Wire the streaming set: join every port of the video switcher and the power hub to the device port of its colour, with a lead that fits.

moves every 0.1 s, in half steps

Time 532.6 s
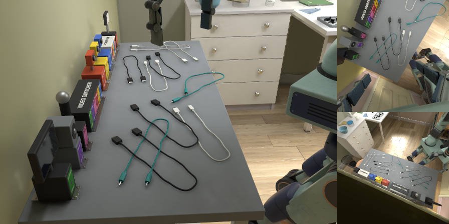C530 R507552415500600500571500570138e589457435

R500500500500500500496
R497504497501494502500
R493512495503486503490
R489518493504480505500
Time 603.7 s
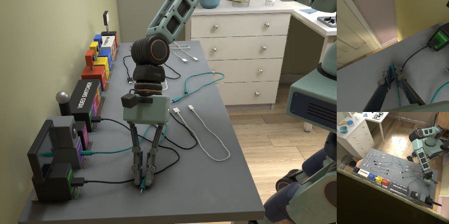C530 R484623384493586450401501515010e538519478

R500484500
R500460500
R498432504500502500500
R497418513500508500500e530454511
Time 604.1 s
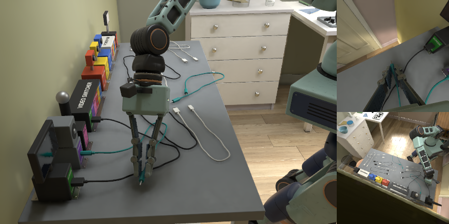C530 R483615385493586450401501515010e540514478

R490430532500520500500e539454519
R483458551497530500500e541458521
R477482560496536501500e539462519
R479496562497536500500
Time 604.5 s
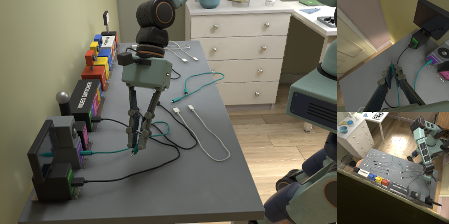C530 R480604395482586451406501535010e549504482

R479500562498538501500
R479500562498538501500
R480500563498538501500
R480502563500536500500
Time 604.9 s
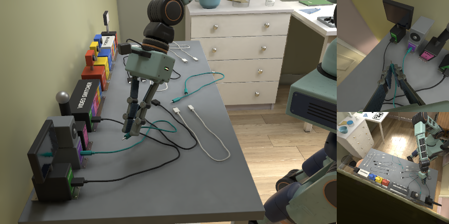C530 R476604408468585457420501560010e556495482

R480500563501538502500
R479500562500538503500
R479500559500536503500
R480502561500536500500
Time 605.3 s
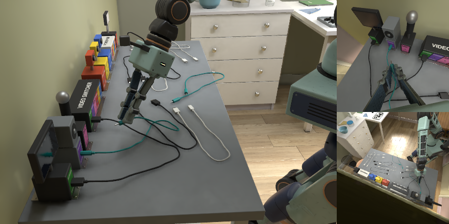C530 R471604421457584466438500578010e559486476

R479500562500538500500
R479500562500538503500
R479500562500538503500
R480500563500538503500
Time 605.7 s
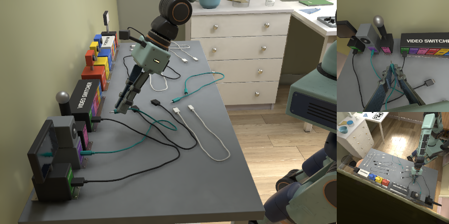C530 R466605436448583480465501594010e558480466

R479500562501538502500
R476506559501538502500
R470526548501530502500
R465546537501522502500
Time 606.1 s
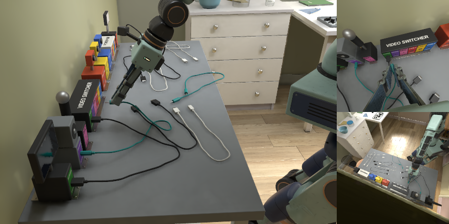C530 R462606447443582493489501599010e553479454

R464554519501514502500
R470550504
R480532498
R487512497
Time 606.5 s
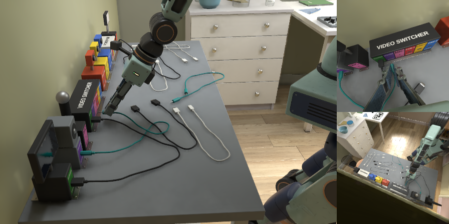C530 R454617451442582498497501600010e544486450

R493502498
hold
hold
hold
hold
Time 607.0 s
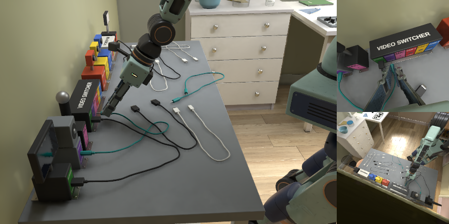C530 R453617451442582498497500600010e543487450

R494498499500496500500
R489498499499494498500
R489498499499494498500
R489500499
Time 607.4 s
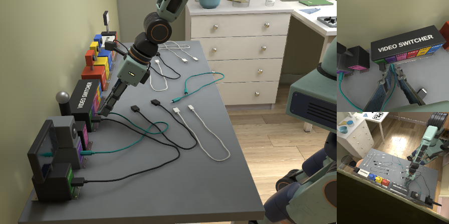C530 R451617451443582496493501600010e544488454

R489500499
R486500499
R482500497
R476500496
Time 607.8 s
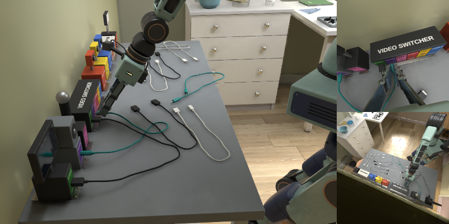C530 R450617451444583496494501600010e543489455

R471500496
R465500495
R462498495
R456500495
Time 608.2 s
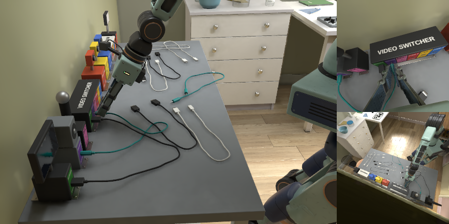C530 R449617451446584496494501600010e542490455

R455500496
hold
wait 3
R452500496
R449500495
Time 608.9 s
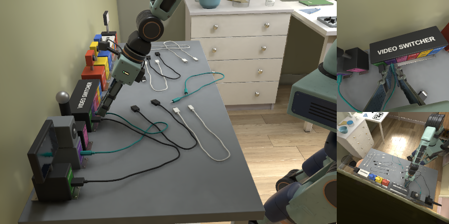C530 R449617451447585496493501600010e542491456

hold
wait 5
R448502494
R446500495
R446498495
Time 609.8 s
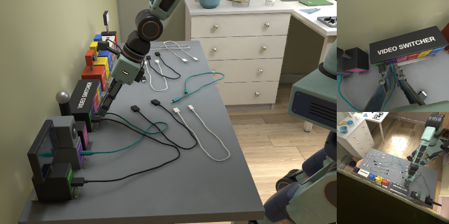C530 R449617451448585496493501600010e542491456

hold
R448500494
hold
hold
hold
hold
hold
R447500492
hold
R446500495
R446500498
hold
R446500495
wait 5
R446502495
R446504495
R446500495
R446496495
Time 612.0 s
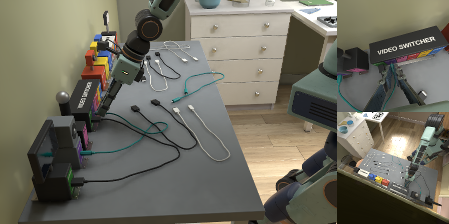C530 R449617451448585496493501600010e542491456

R446498495
hold
R446500495
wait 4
R473500496
R497500497500500513510
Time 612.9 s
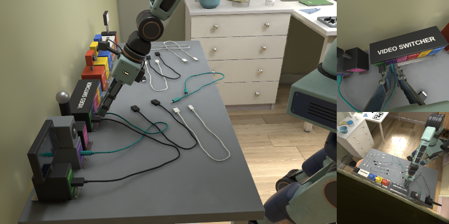C530 R449617451446584496493501600010e543491456

R502500496501500510505
hold
hold
R501500502
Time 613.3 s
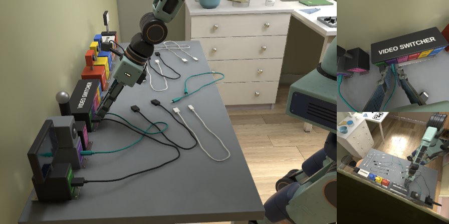C530 R449617450444583496493500600015e542489454

hold
hold
R500500500500500500485
hold
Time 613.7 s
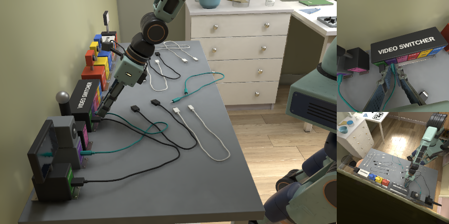C530 R450617450444582496493500600012e543489454

hold
hold
hold
hold
hold
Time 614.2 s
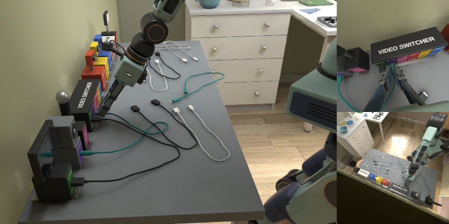C530 R450617450444582496493500600010e543489454

R494500499
R489500499
R483500498
R477500498500500503500
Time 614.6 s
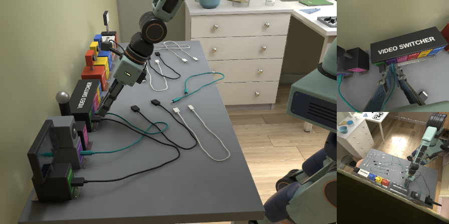C530 R450617450445583496493500600010e543490454

R473500499
R467500498
hold
R467500498
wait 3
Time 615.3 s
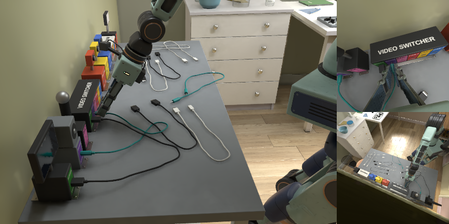C530 R449617450446584496494501600010e542490455

R477500498
R489500499
R499500498
R512500498
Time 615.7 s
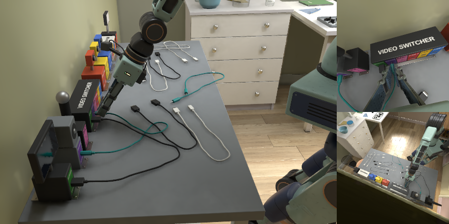C530 R449617450444583496494501600010e543489454

R523500499
R533500499500500500500
R534500500
R526500500
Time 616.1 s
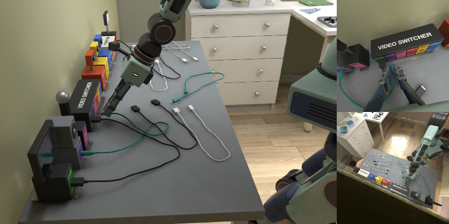C530 R454617450443582496494501600010e544487453

hold
hold
hold
hold
hold
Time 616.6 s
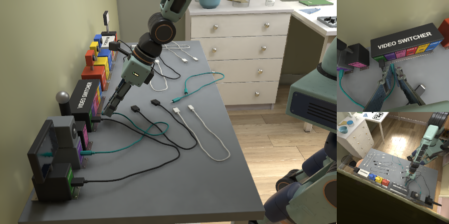C530 R454617450443582496494501600010e544487453

R496498501502500490500
R490496501503500482500
R487496500502502483500
R490498501500502487500
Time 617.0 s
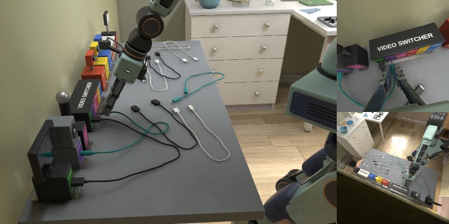C530 R452616450452588497495500600010e544488455

R491500502
R492500499
hold
R497500497
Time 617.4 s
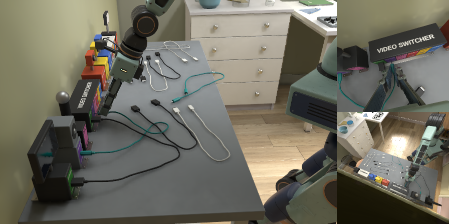C530 R451616450454589497495500600010e543490456

R497500500
hold
R497500503
hold
hold
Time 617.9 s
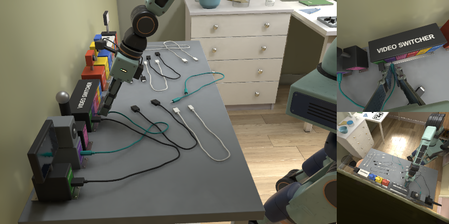C530 R451616451454589497495500600010e543490456

R494498499
R492498499
R489500499
R484500500
